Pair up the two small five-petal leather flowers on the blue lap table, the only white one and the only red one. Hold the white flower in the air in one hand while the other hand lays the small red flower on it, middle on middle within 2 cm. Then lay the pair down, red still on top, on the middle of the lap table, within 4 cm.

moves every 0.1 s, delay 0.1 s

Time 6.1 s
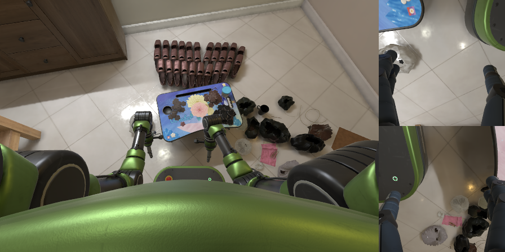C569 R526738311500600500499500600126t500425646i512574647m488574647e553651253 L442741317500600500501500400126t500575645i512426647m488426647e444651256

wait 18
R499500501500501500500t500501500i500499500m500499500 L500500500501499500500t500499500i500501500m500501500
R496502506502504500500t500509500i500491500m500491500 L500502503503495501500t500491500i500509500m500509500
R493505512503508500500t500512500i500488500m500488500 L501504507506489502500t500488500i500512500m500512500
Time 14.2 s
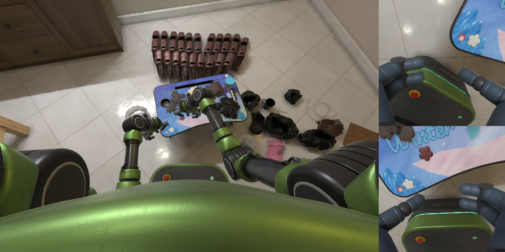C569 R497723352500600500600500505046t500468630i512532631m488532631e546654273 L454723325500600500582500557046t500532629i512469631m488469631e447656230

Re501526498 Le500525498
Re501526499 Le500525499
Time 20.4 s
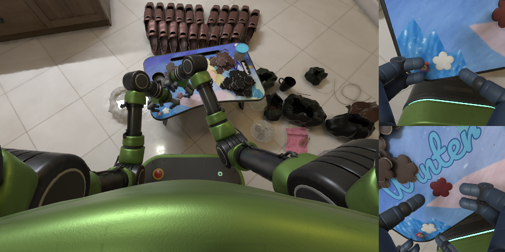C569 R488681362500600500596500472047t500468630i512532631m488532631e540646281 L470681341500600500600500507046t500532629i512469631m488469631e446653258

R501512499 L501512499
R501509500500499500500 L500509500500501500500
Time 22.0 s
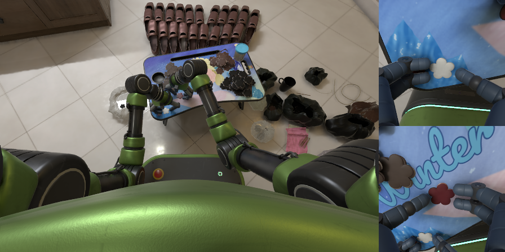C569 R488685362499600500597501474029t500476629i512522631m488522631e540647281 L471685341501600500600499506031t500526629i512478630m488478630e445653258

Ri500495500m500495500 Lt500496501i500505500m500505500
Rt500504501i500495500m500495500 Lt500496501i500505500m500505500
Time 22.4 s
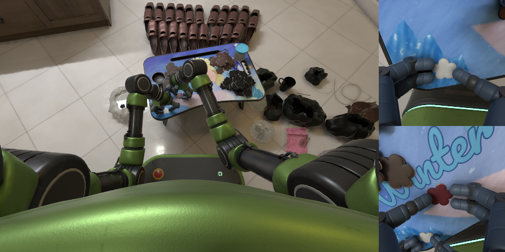C569 R488685362499600500597501474024t500478630i512519631m488519631e540647281 L471685341501600500600499506022t500523629i512483631m488483631e445653258

Rt500503498m500497498 Lt500499500i500501500m500501500
Rt500504498i500497499 Lt500497498i500502498m500502498
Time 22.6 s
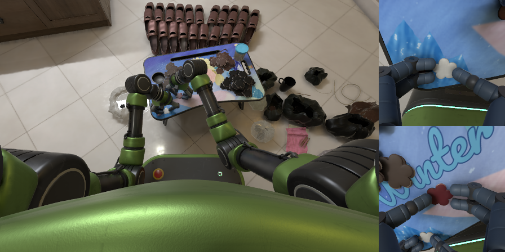C569 R488686362499600500597501474024t500478629i512519630m488519631e540647281 L471685341501600500600499506022t500523629i512484631m488484631e445653258

hold
Lt500496499m500503499
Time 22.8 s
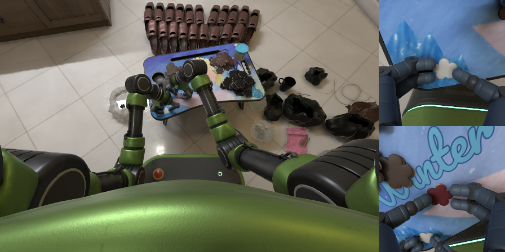C569 R488686362499600500597501474024t500478629i512519631m488519631e540647281 L471685341501600500600499506022t500523628i512484630m488483630e445653257

Li500503499m500503499
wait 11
R501500500
R501498500 L499499499
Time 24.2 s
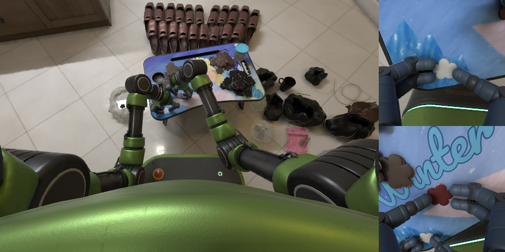C569 R488686362499600500597501474024t500478629i512519631m488519631e540647281 L471685341501600500600499506022t500523629i512484631m488483631e445653257

R501495500 L499496499
R500491499 L500492499
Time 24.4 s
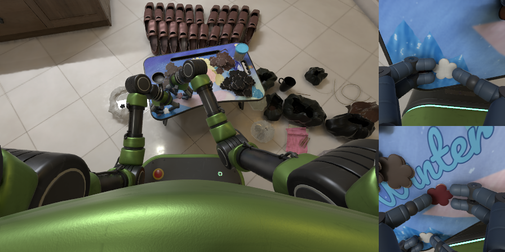C569 R488685362500600500597500474024t500478629i512519631m488519631e540647281 L470685341500600500600500506022t500523629i512484631m488483631e445653258

R500489499 L500490500
R500492499 L500492500
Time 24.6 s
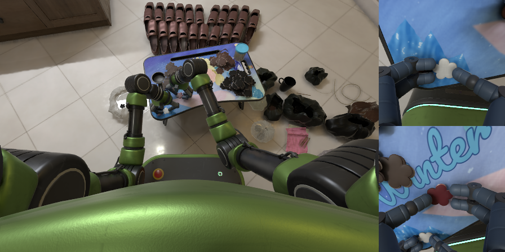C569 R488684362500600500597500474024t500478629i512519631m488519631e540646281 L470684340500600500600500506022t500523629i512484631m488483631e446653258

R500496500
hold
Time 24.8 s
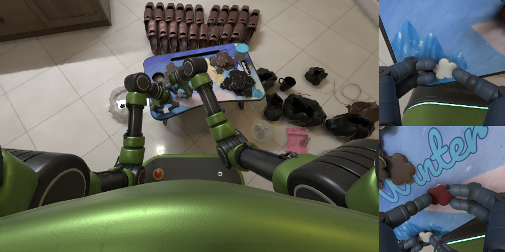C569 R488683362500600500597500474024t500478629i512519631m488519631e540646281 L470683341500600500600500506022t500523629i512484631m488483631e446653258

R500499500
hold
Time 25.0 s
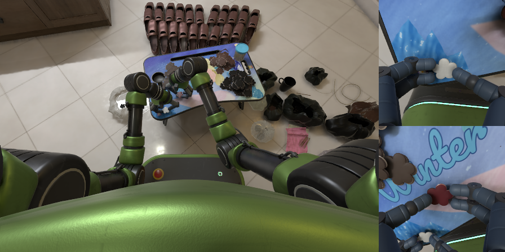C569 R488682362500600500597500474024t500478629i512519631m488519631e540646281 L470683341500600500600500506022t500523629i512484631m488483631e446653258

R500498500 L501498499
R500494500 L501493499
R500488500 L500487500
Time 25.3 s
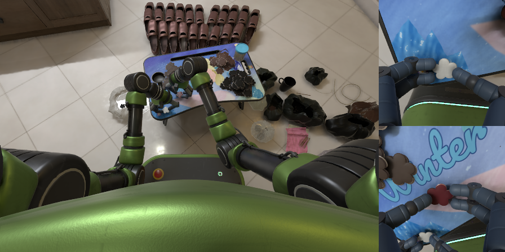C569 R488682362500600500597500474024t500478629i512519631m488519631e540646281 L470682340500600500600500506022t500523629i512484631m488483631e446653258

R500482499 L500481500
R501477500 L500479502501500500500
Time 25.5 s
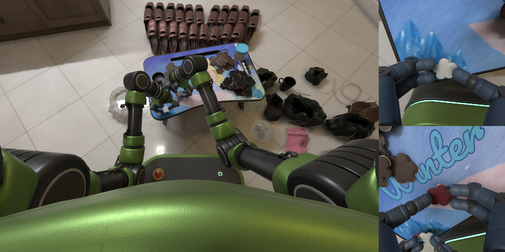C569 R488679362500600500597500474024t500478629i512519631m488519631e539646282 L470679341500600500600500506022t500523629i512484631m488483631e446653259

R504469503500501500500 L500479509504498500500
R509462507 L500481519509496500500
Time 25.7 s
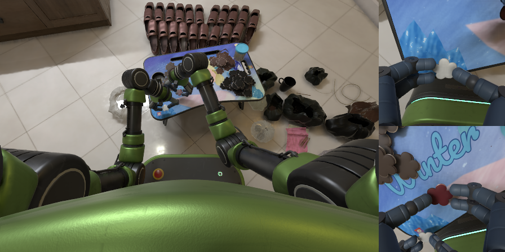C569 R488674362500600500597500474024t500478629i512519631m488519631e539645283 L470675342500600501600500506022t500523629i512484631m488483631e446653261

R513457512500502500500 L498486530514493500500
R516455514500502500500 L496491538518492501500
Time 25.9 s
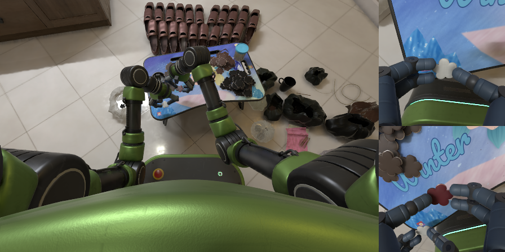C569 R490667364500600500596500473024t500478629i512519631m488519631e539644286 L470673346500600509600499510022t500523629i512484631m488483631e446653262

R516454516500503500500 L494493543520491501500
R516455516500503500500 L492493546521490502500
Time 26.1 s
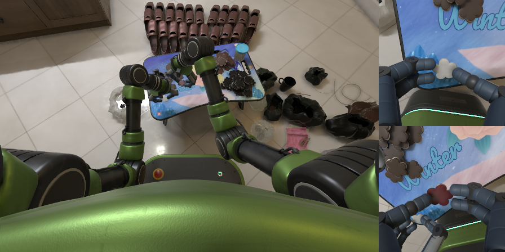C569 R493659367500600500596500471024t500478629i512519631m488519631e538642290 L469671354499598520599498515022t500523629i512484631m488483631e446653262

R514455516500503500500 L489492546522490503500
R513456516500503499500 L486491546522491505500
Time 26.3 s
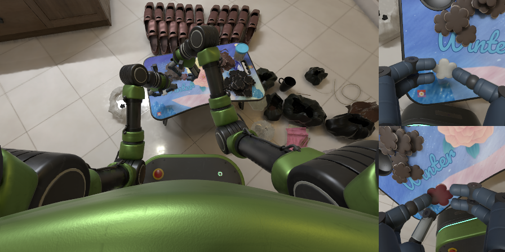C569 R496651370499600500595501469024t500478629i512519631m488519631e538639295 L467670363496595532598497521022t500523629i512484631m488483631e446653263

R510457515500503499500 L484489545523491506500
R509458515500503500500 L483487544523492506500
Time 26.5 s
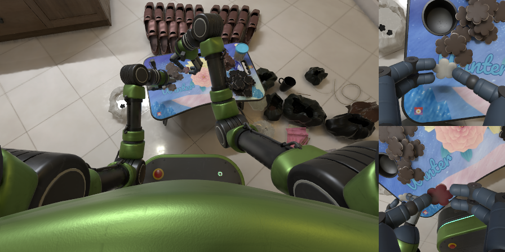C569 R498644373500600500595500468024t500478629i512519631m488519631e537636299 L465668371491590544597498526022t500523629i512484631m488483631e446653263

R507459514500503500500 L481486542522492507500
R505461514500503500500 L480485540522492508500
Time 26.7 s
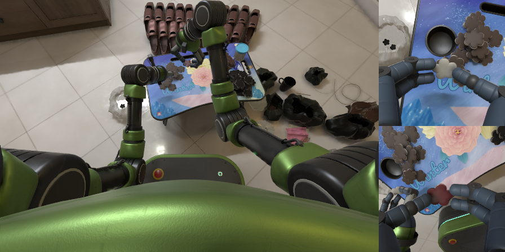C569 R499637375500600500594500466024t500478629i512519631m488519631e537633304 L461666379485583554595497530022t500523629i512484631m488483631e446652264

R503462513500503500500 L478483538521492509500
R502464513500503500500 L478482536521492510500
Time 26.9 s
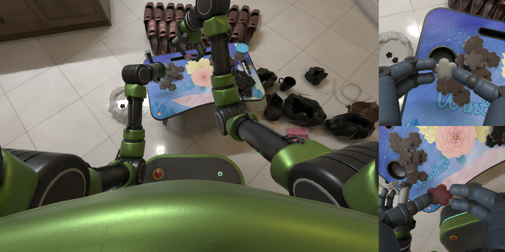C569 R500630378500600500593500464024t500478629i512519631m488519631e536629308 L457663386478574563594498534022t500523629i512484631m488483631e446652264

R501465511500503500500 L478480534521493510500
R499467511500503500500 L479480531521493511500
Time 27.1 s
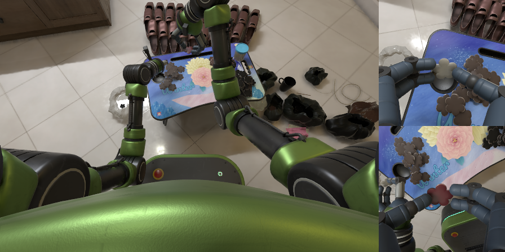C569 R500624380500600500593500463024t500478629i512519631m488519631e535625312 L453660393471564571592499539022t500523629i512484631m488483631e446652265

R498468509500503500500 L479478528521494512500
R496469509500503500500 L480478526520494513500
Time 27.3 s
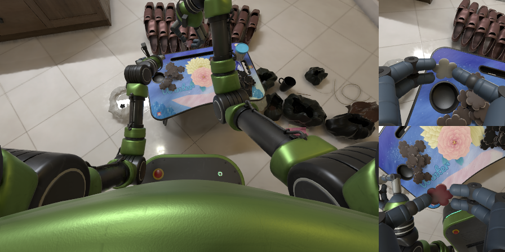C569 R500618382500600500592500461024t500478629i512519631m488519631e534621315 L449656398464553577591500542022t500523629i512484631m488483631e446652266

R495471508500503500500 L481476524520494513500
R493472507501503500500 L482476521519494513500
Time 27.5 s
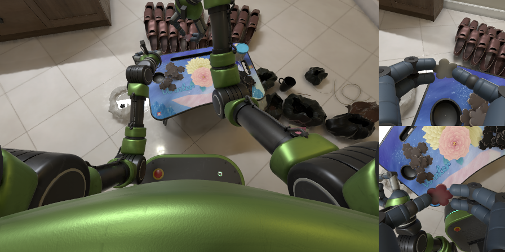C569 R499613383500600499591500459024t500478629i512519631m488519631e533618318 L446651403457541581589502546022t500523629i512484631m488483631e446652267

R492474506501503500500 L484474518519495514500
R491475505 L485474516519495514500
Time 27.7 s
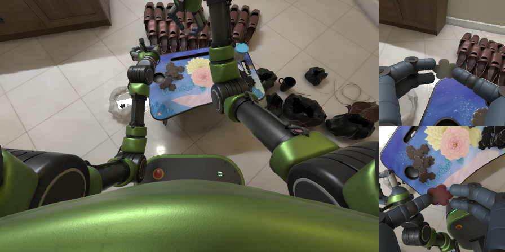C569 R497609385500600500590500457024t500478629i512519631m488519631e532614320 L442647406452527583587504549022t500523629i512484631m488483631e447652268

R490477504500502500500 L488474513519496515500
R489478503500503500500 L490474511519496515500
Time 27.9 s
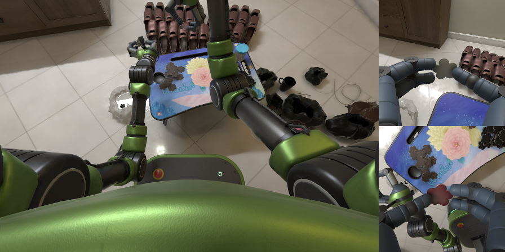C569 R496604386500600500590500457024t500478629i512519631m488519631e530611322 L440642409448514584585506552022t500523629i512484631m488483631e447651269

R488480501500503500500 L493473508518496515500
R487481500500503500500 L495472506518496515500
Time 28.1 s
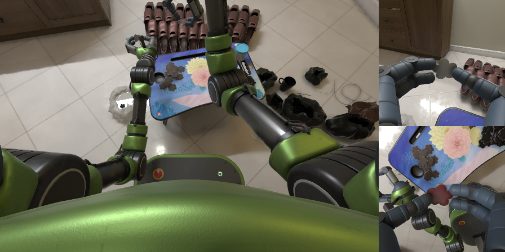C569 R494601386500600500589500455024t500478629i512519631m488519631e529608323 L438637411445499584583508555022t500523629i512484631m488483631e447651270

R486482499500503500500 L498472503518497516500
R485484498500503500500 L500473501518497516500
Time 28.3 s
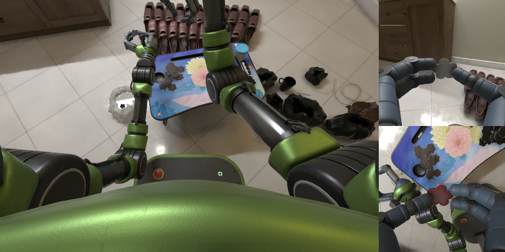C569 R491598386500600500588500453024t500478629i512519631m488519631e527606324 L438632412444485582581509557022t500523629i512484631m488483631e447651271

R484485497501503500500 L502474499518497516500
R484487496501503500500 L505474497518498516500
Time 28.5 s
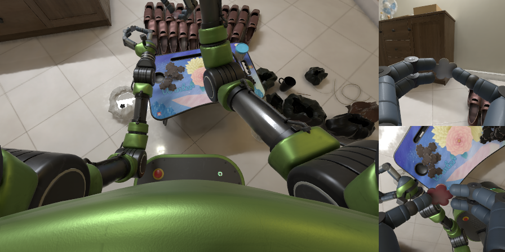C569 R488595386500600500587500451024t500478629i512519631m488519631e525604324 L438627411445471578579511560022t500523629i512484631m488483631e447651272

R483489495500503500500 L508474494518498516500
R482490493500503501500 L511475492518499516500
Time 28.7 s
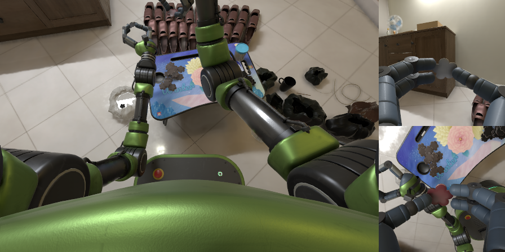C569 R485593385500600500587500450024t500478629i512519631m488519631e522603324 L439622411447457574577512562022t500523629i512484631m488483631e447650273

R482491492 L513476490518499515500
R481493490500502500500 L515477488518499515500
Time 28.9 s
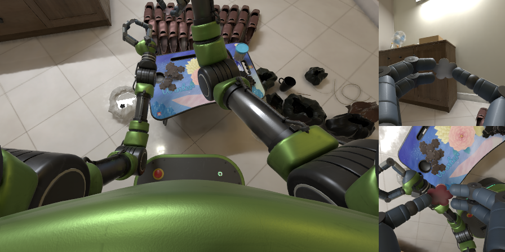C569 R482592384500600500586500449024t500478629i512519631m488519631e520602324 L441618409452445568576512564022t500523629i512484631m488483631e447650274

R481494489500503500500 L517478485518500515500
R480496488500503500500 L519480483518500516500
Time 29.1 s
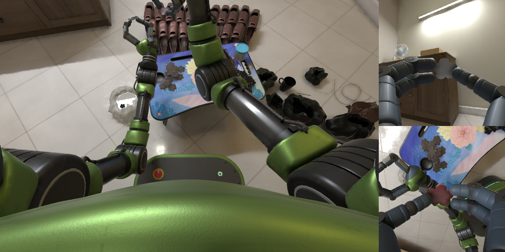C569 R479591382500600500585500447024t500478629i512519631m488519631e518601323 L444614406457434561575512566022t500523629i512484631m488483631e447650275

R480497486500503500500 L520481480519500515500
R480498486500503500500 L521482478519500515500
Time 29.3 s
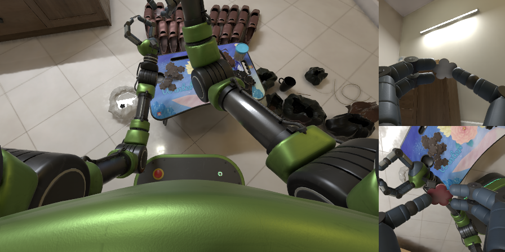C569 R475590380500600500584500446024t500478629i512519631m488519631e516601322 L448610403463424553574511567022t500523629i512484631m488483631e447649276

R484499488 L523484476519501515500
R490501492 L524486474519501514500
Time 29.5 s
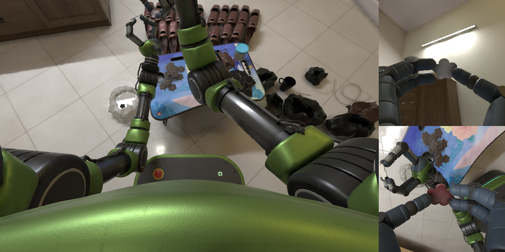C569 R472590378500600500583500444024t500478629i512519631m488519631e513601320 L452607399471415544573510568022t500523629i512484631m488483631e447649276

R496503495 L525489472520502514500
R499505498 L525490470520502513500
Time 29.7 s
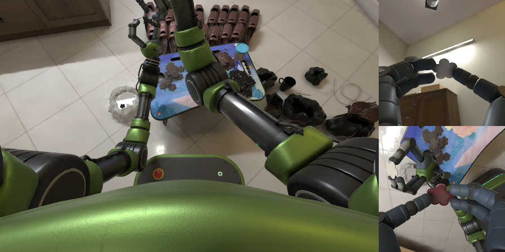C569 R471591377500600500583500444024t500478629i512519631m488519631e513602320 L456605394478409534573508568022t500523629i512484631m488483631e448649277

R500507499 L524492468520503513500
R500509499 L524493467520503513500
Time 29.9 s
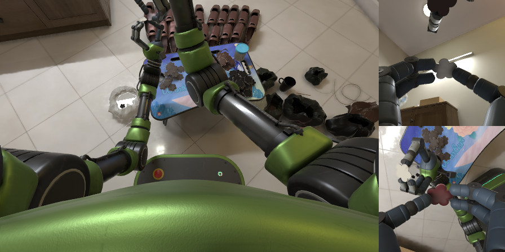C569 R470592377500600500583500444024t500478629i512519631m488519631e513602319 L461603388486404523573506568022t500523629i512484631m488483631e448649277

R501509499 L522496468519503512500
R501509499 L519497471517503510500
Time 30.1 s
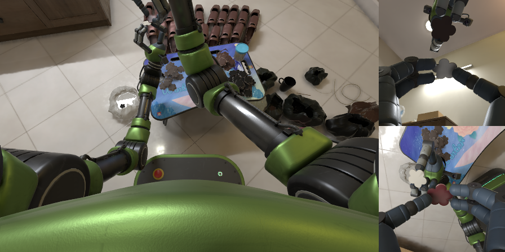C569 R470594377500600499583500444024t500478629i512519631m488519631e513604319 L465603382494401512574503567022t500523629i512484631m488483631e448649278

R501510499 L513499478512502507500
R500512499 L508499486508501504500
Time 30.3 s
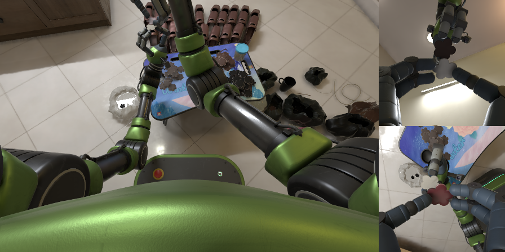C569 R471596377500600500583500444024t500478629i512519631m488519631e514605318 L468602377499400503575501566022t500523629i512484631m488483631e448648278

R500512499 L504499493
R500511500
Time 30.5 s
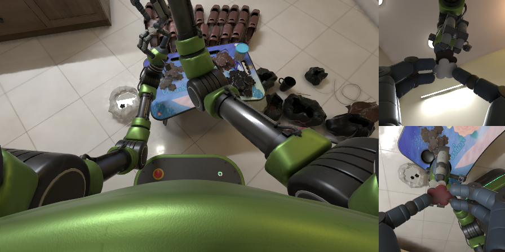C569 R470598376500600500583500444024t500478629i512519631m488519631e514607317 L469602376500400500575500566022t500523629i512484631m488483631e448648279

R501509500
R501508499
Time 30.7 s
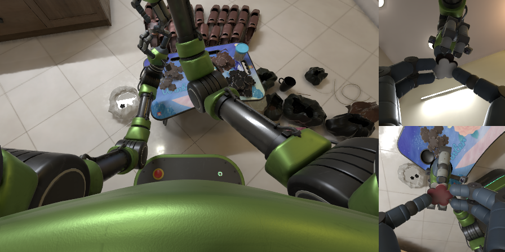C569 R470600377500600500583500444024t500478629i512519631m488519631e514608317 L469602376500400500575500566022t500523629i512484631m488483631e448648279

R501506499
R500504499
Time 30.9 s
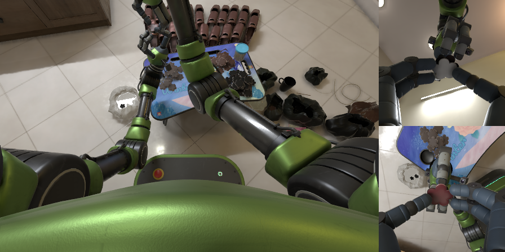C569 R471601376500600500583500444024t500478629i512519631m488519631e515609316 L469602376500400500575500566022t500523629i512484631m488483631e448648279

Lt500495498i500502500
hold
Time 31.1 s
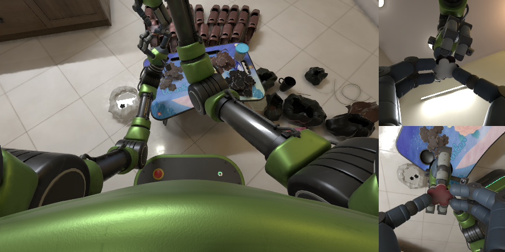C569 R471602376500600500583500444024t500478629i512519631m488519631e515609316 L469602376500400500575500566022t500523629i512484631m488483631e448648279

hold
hold
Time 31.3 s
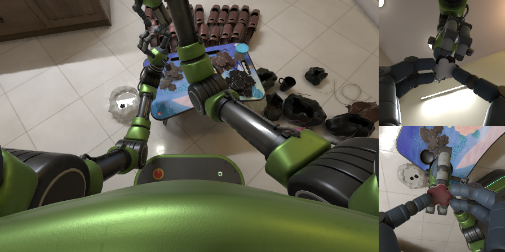C569 R470602376500600500583500444024t500478629i512519631m488519631e515609316 L469602376500400500575500566022t500522629i512483631m488483631e448648279

hold
L501499499
L501498499
hold
